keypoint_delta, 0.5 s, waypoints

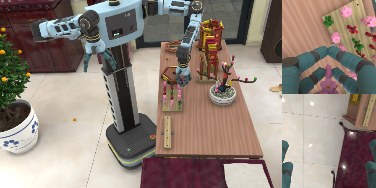R -248 628 969, 0 100 0, 100 0 4, 112, tips 19 -66 131, 19 66 131, -19 66 131, -19 -66 131. L 171 999 1268, 0 100 0, -85 0 52, 0, tips 19 5 131, 19 -8 131, -19 -12 131, -19 11 131. Base. Camera 1197, -6 64 77, 100 9 0

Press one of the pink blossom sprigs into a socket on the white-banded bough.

R500500500r500500500 L656458556498500498502500507t500498498i500503498m500505498r500495498 B500500500
